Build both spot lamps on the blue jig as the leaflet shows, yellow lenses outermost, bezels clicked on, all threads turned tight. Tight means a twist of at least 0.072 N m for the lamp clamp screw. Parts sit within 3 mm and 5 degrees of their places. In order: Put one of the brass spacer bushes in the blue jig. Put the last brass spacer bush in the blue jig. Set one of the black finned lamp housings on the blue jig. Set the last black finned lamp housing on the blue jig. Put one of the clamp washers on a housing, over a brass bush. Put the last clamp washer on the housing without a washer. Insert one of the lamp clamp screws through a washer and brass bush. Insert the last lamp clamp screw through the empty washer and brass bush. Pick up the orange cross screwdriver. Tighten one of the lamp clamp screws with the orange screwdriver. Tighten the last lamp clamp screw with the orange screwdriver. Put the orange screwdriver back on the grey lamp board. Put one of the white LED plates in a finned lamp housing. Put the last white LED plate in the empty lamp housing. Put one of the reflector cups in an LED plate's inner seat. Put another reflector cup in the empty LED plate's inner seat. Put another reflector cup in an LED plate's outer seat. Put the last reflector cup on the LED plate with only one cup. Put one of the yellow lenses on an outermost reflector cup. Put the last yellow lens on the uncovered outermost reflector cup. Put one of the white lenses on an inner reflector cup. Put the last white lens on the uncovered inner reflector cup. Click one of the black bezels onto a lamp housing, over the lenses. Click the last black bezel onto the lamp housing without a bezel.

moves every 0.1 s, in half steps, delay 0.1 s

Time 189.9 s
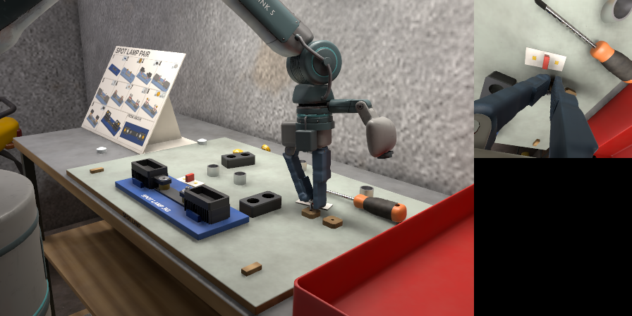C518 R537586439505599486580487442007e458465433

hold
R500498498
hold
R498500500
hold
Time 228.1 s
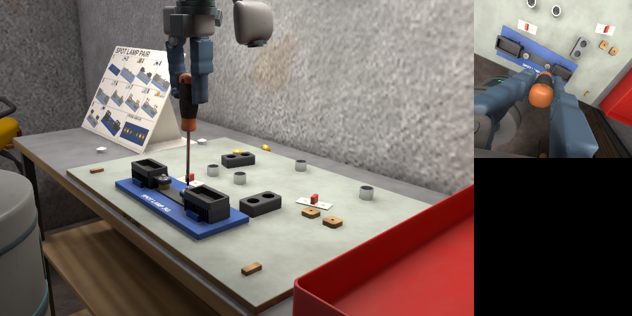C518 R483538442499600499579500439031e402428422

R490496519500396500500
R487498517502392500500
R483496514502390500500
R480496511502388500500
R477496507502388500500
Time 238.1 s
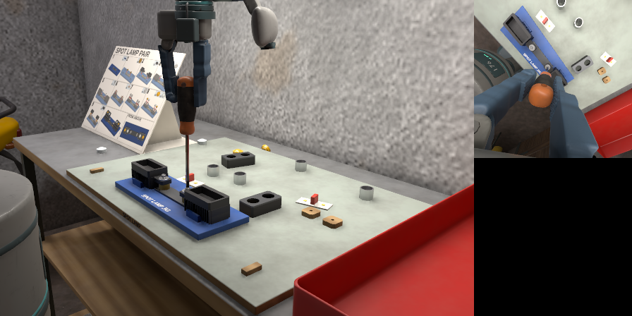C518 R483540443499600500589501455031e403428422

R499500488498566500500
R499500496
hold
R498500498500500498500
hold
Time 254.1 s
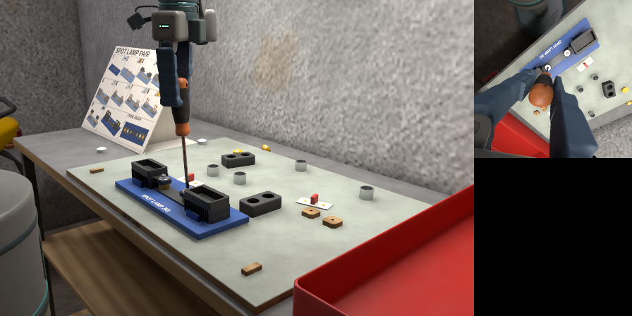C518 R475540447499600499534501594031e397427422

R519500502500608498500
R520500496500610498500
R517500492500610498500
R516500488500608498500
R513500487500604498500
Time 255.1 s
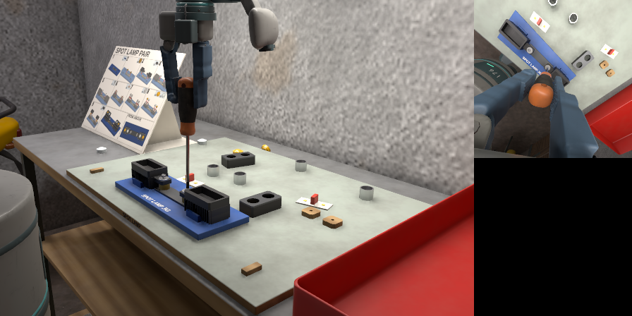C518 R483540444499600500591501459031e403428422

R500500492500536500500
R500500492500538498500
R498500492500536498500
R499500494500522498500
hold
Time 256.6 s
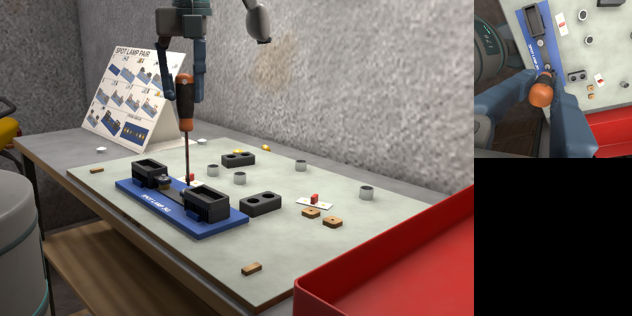C518 R480538447500600499597500523031e401428422

R478498503500398500500
R479498499500398502500
R478498495500398502500
R480496492500398500500
R481496490500398500500
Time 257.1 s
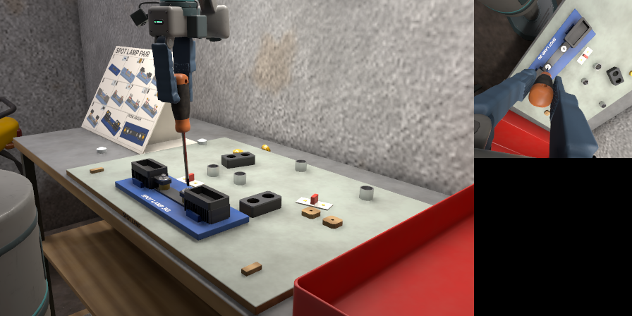C518 R475538447499600500535501594031e397427421

R484498485500398500500
R488498484500396500500
R490498482500396500500
R492500481498404500500
R495502489498442500500
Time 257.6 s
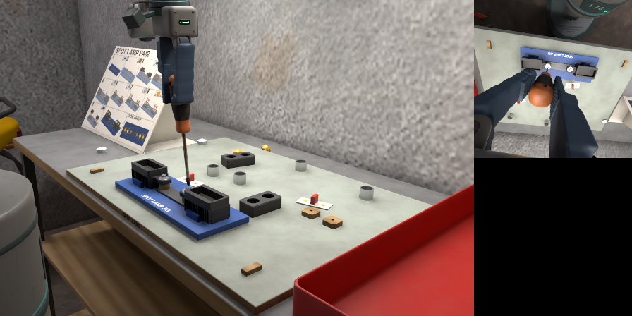C518 R472538443500600500442500581031e393426420

R499504496498480500500
R498506498
R498504500500502500500
R499502504502518498500
R499500506502536498500
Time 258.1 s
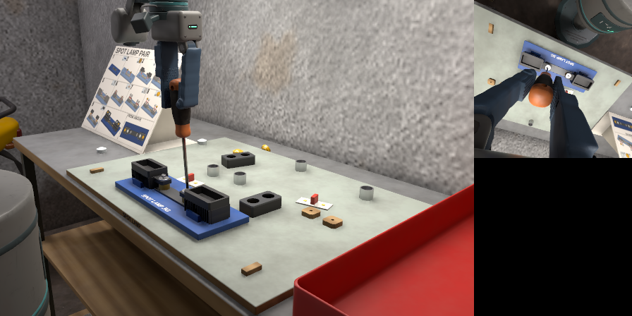C518 R472540442499600499430500572031e394426420

R500500508502544498500
R500500508502546498500
R502500508502546498500
R502500508502546500500
R504500507500546500500
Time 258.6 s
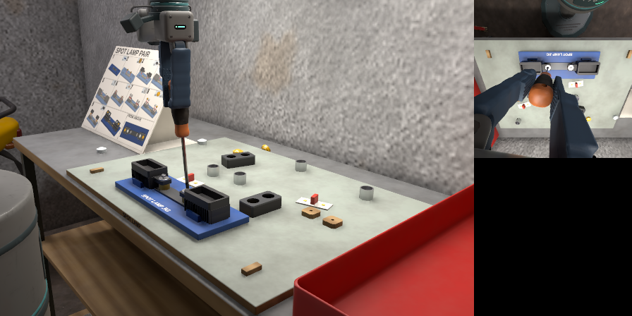C518 R472540444499600499470500595031e395427421

R504500507500546498500
R504500507502546498500
R503500505502546498500
R505500505502546498500
R505500505500546498500
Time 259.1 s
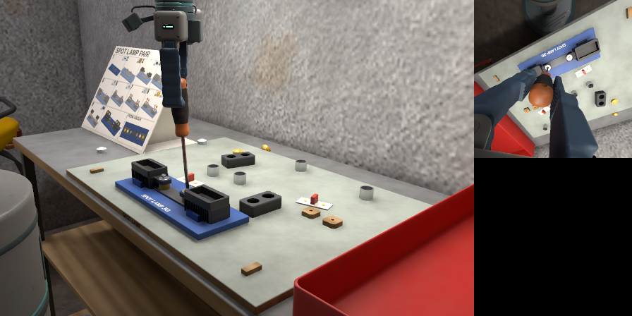C518 R474540446499600499509501600031e396427421

R505500505500544498500
R505500503502544498500
R507500503502546498500
R507500503502546498500
R506500501500546498500
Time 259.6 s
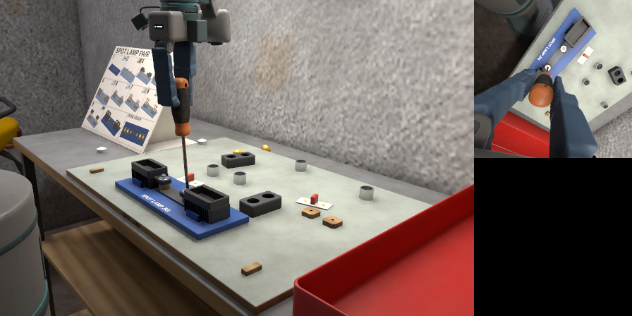C518 R476540447499600499553501585031e399427422

R506500501502546498500
R508500498502546498500
R508500498500546498500
R508500498500546498500
R508500498500546498500
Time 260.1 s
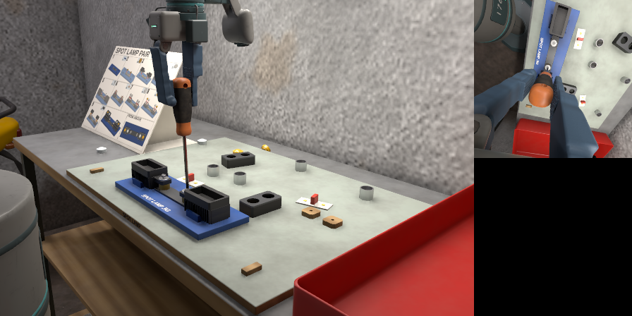C518 R478540447499600499581501558031e400428422

R507500496500546498500
R505500497500546498500
R505500495500546498500
R505500495500546498500
R505500493500546498500
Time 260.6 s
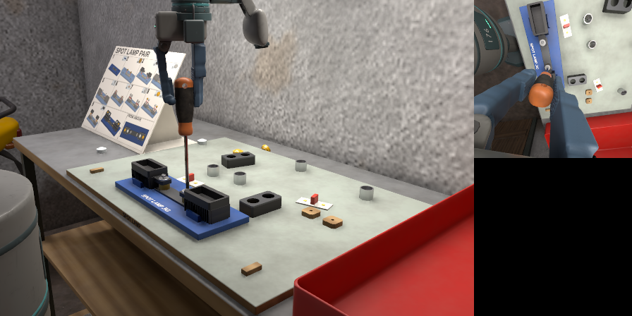C518 R481540447499600499598501518031e402428423

R505500493500546498500
R505500493500546498500
R505500493500546498500
R502500491500546498500
R502500491500546498500
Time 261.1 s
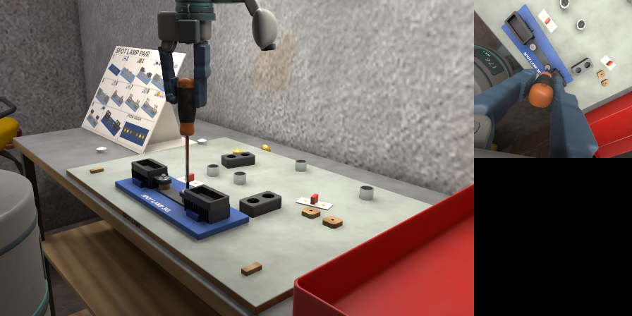C518 R482540445499600499597501475031e403428423

R502500491500546498500
R500500492500546498500
R500500492500546498500
R500500492500544498500
R499500494500528500500
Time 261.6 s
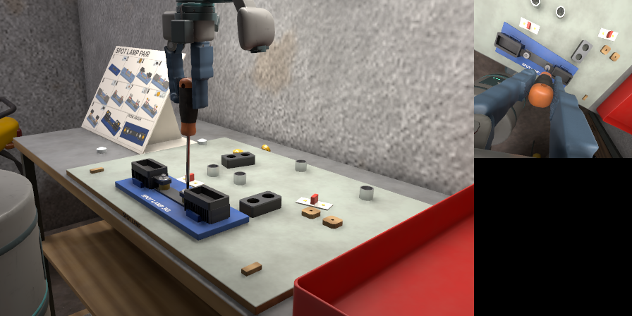C518 R483540443499600499578500437031e403428422

hold
hold
R498492500500498498500
R496486501500488498500
R495486507500456498500
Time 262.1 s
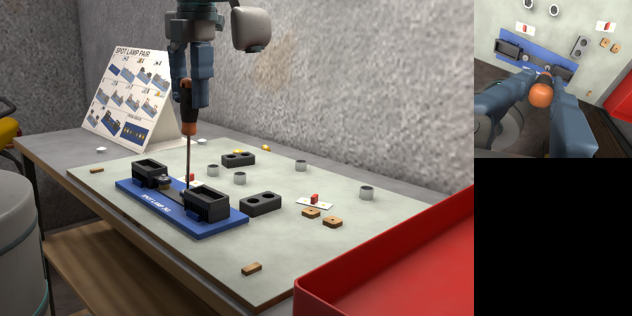C518 R483540442499600499574500433031e403428422

R493492514500422500500
R489494517500404500500
R487496517502400500500
R483496514502398500500
R480498511500398500500
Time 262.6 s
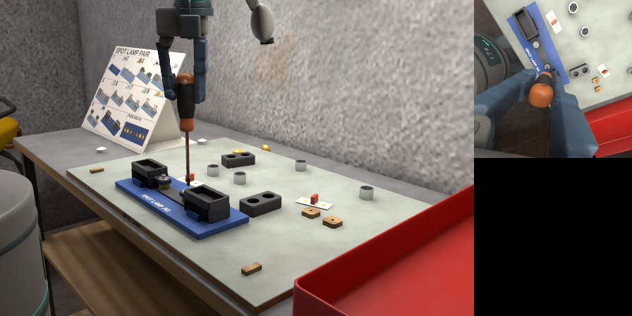C518 R481538446500600499600500505031e401428422

R479498507500398500500
R478496503500398502500
R479496499500398502500
R479498497500398500500
R480498492500398500500
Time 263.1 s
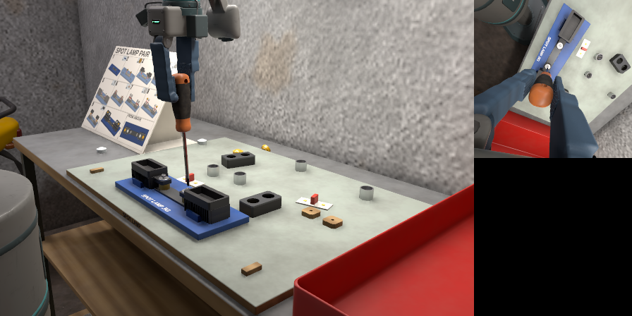C518 R476538447500600500552501586031e398427422

R481496488500398500500
R484498485500398500500
R486498483500396500500
R490498482498396500500
R494500481498404500500
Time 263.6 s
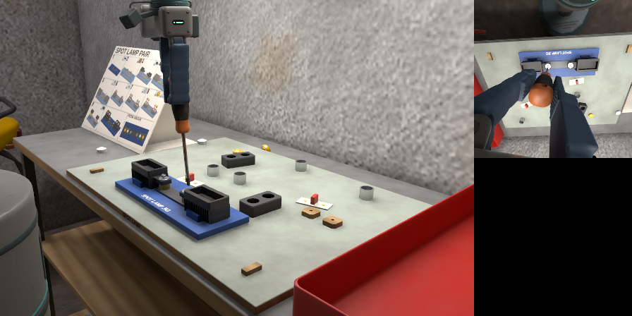C518 R472538444500600500457500590031e393426420

R497502488498442500500
R497504497500480500500
R498504500
R498504500500502500500
R497504503500518500500
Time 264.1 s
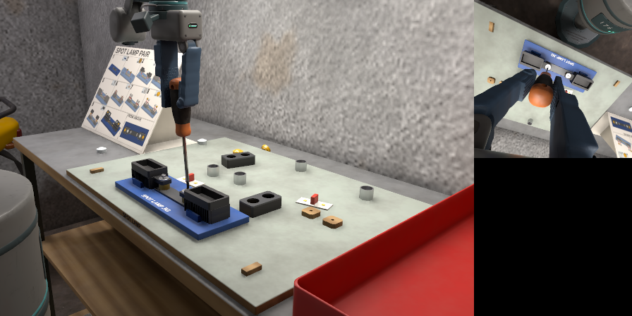C518 R472540442499600500428500570031e393426420

R497502507500536498500
R500502508500546500500
R502502508502548500500
R502502508502548500500
R502502508502546498500
